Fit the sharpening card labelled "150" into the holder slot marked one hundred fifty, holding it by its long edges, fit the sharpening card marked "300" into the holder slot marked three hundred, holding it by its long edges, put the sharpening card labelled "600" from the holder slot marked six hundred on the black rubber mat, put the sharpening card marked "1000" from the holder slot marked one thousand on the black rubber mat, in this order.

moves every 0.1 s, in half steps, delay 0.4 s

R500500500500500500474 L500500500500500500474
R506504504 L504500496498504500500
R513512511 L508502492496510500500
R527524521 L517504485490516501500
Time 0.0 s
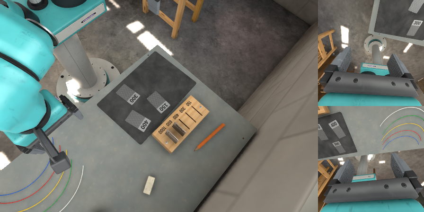C569 R450604279500600499434500424094 L510607383500600500434500425094

R542538532500502500500 L525504477486524503500
R556550543 L533504474484530503500
R564556549500502500500 L531504472482534501500
R568560551500504500500 L531504472482534501500
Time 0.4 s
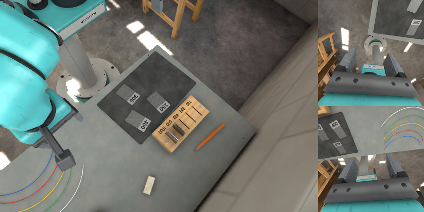C569 R453607281500600499434500424068 L512608381500600496428497430068

R566560551 L531504474482532501500
R568560551 L533506472482532503500
R567560553500502500500 L531504472482532503500
R568560551500504500500 L531504472482534501500
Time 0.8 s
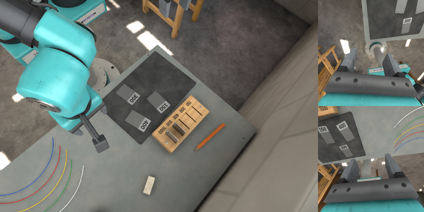C569 R466619292500600499433499426068 L519609375495599484414488451068

R566558551 L531502474482532501500
R566560551502502498500 L531504474484532503500
R568560551 L531504474484532503500
R568560551500502500500 L529504471482532503500
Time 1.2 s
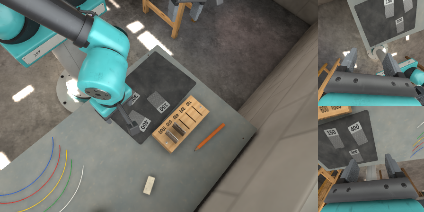C569 R481632303500600499431499427068 L526610369488595473405481476068

R566560551500502500500 L531504474482534501500
R562560547500502500500 L531504474482534501500
R554558541 L529504475482532503500
R539550530500502498500 L525504479486526503500
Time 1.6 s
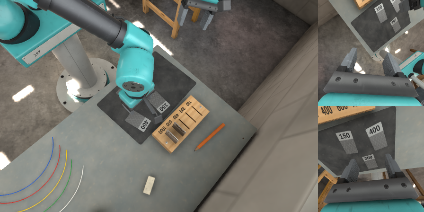C569 R496645315500600500430500428068 L533610363478591465403478502068

R517536515 L517502485490518501500
R504520502 L508500492494510500500
hold
R500502500500500500500 L500500498
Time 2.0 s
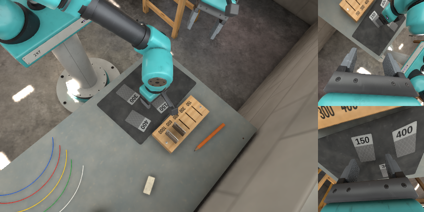C569 R507658324500600500429500429068 L539611358468586460407478528068

hold
hold
hold
R500506500
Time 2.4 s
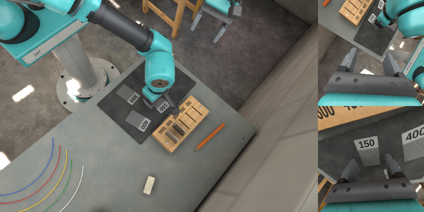C569 R508661324500600500429500430068 L540611357466585459408479533068

R502514500
R504518500
R504516502
R500514502
R500510500500500500460
R500506500500500500460
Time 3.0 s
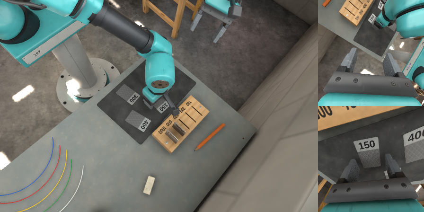C569 R508663324500600500429500430068 L540611357466585459408479533068

R500506500500500500460
R500506502500500500460
R500506502500500500490
R500506502502500500490
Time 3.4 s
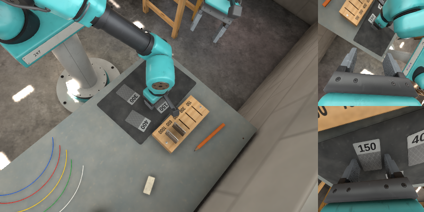C569 R509665324500600500429500430056 L540611357466585459408479533068

R500506500502500500490
hold
hold
hold
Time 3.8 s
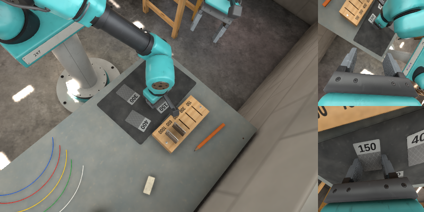C569 R509665324500600500429500430050 L540611357466585459408479533068

R500494500500498500500 L498502496498504500500
R498482500500494498500 L494504492496506500500
R498470500499486490500 L489504489496508502500
R498466498497476484500 L485506485494512502500
R496470498497472482500 L479508479492516502500
R494474498497470480500 L477510477490518501500
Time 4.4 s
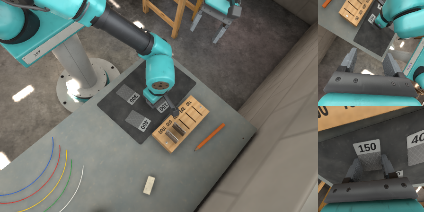C569 R508663324501600500430500428050 L540612356465584459409479535068

R494476500497470480500 L475512475490518501500
R494474500497470480500 L475512475490520501500
R494474498497470482500 L475510475490520501500
R496476498497472482500 L475510475490518501500
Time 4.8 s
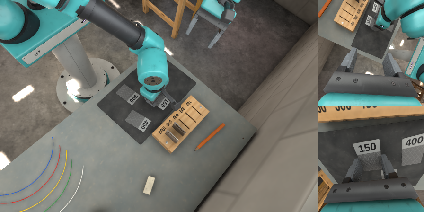C569 R508657324514599499446507416050 L536613352460581458413481546068

R496476500497472480500 L475512475490518501500
R494476500497470480500 L475510477490520501500
R494476500497470482500 L475512475490520501500
R494474500497470482500 L473512475490520501500
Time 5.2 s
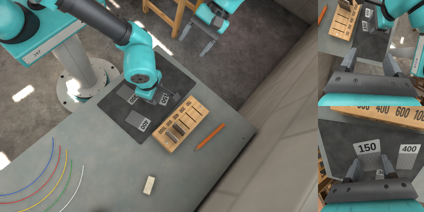C569 R507651324529596501468511406050 L530616346453578459422484560068

R494474500497470480500 L475510475490520501500
R494474500497470480500 L475510475490518501500
R494476502499470482500 L475512477490518501500
R494476502497470482500 L475512477490520501500
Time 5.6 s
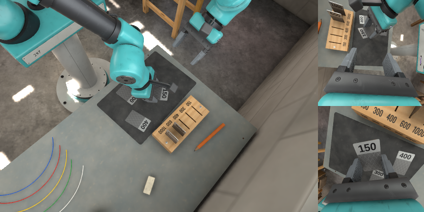C569 R505646324541591507492511401050 L524618341446574461432488572068

R494476500497470482500 L475512475490520501500
R494476500497470482500 L477510477490518501500
R494474502497468480500 L479510479490516501500
R494476502497470482500 L483506483492512502500
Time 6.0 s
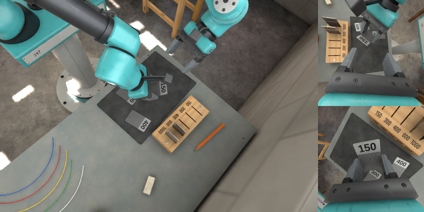C569 R504641324552584516516509402050 L519621335439571464443493582068

R496480500499478486500 L487504487496510502500
R496488500500486490500 L492504492496508502500
R498494500
hold
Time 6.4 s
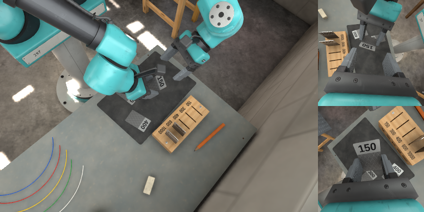C569 R502635324559577526538502408050 L514623331434568467454499589068

R500500502498498500500
R500500500
R500500500500500500500
hold
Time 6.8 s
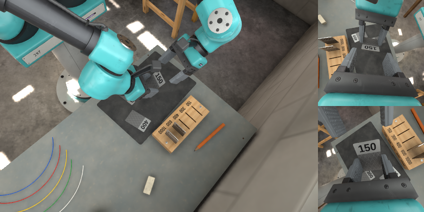C569 R502634324560574530544500410050 L513623330433567468457500590068

hold
L492504496
L484508491502500498500
L477516487
L473522485
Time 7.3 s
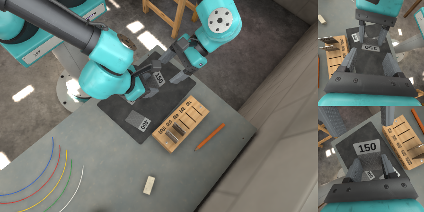C569 R502634324560574530545500411050 L513623330433567468457500590068

L475522487
L481518489
L488512493
L492508496500500500460
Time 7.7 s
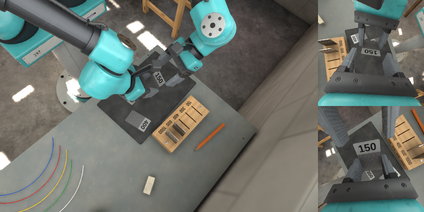C569 R502634324560574530545500411050 L509627327433567468457500590068

L496504498500500500460
L498502500500500500460
L498500500500500500460
L500500500500500500490
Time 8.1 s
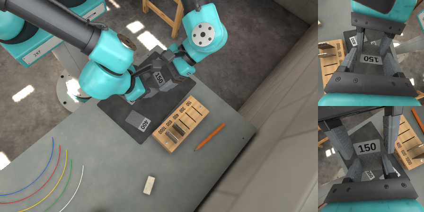C569 R502634324560574530545500411050 L506629325433567468457500590063

L500500500500500500490
L500500500500500500490
hold
hold
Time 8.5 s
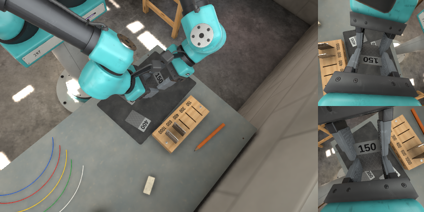C569 R502634324560574530545500410050 L505630325433567468457500590051

hold
R500500500500500500518
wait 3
R496496498 L506498500
R488486493 L516494505502500498500
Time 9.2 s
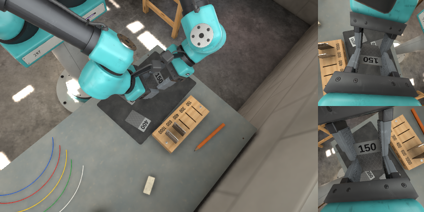C569 R502634324560574530544500410065 L505630325433568468457500590050

R478486493500506506500 L530494503506496492500
R472498497501518514500 L544496494511492485500
R472512503503528520500 L553498487515488477500
R476520505501530522500 L551500481517488473500
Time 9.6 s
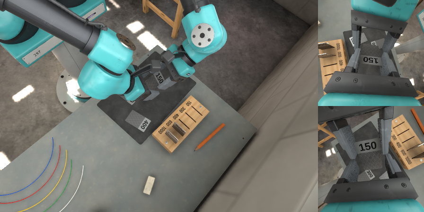C569 R501632324560574530545500410068 L507629326434568469457499590050

R480524505501530522500 L549502478519486473500
R482526507501530522500 L547506476519486473500
R480528507501530522500 L547506476517488473500
R480528509503532522500 L547506476519488473500
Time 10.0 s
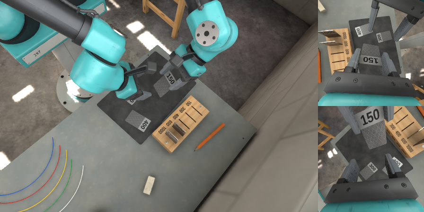C569 R495634324554582521528506404068 L517628324447580472450497586050

R480526509503532522500 L547508474519486473500
R478526509501530522500 L547508474519486473500
R478528507501530522500 L547512474519486473500
R480528507503532522500 L547514472517488471500
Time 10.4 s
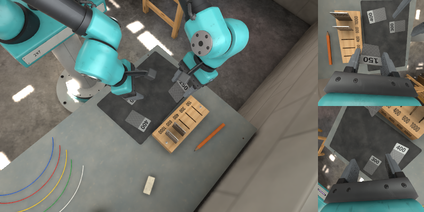C569 R491640325543589511504510401068 L528630319467592481441496581050

R480526509503532522500 L543522474517490473500
R480526509501530522500 L539534478515490477500
R480528509501530524500 L529540485511492485500
R480528509503530524500 L514534493506496492500
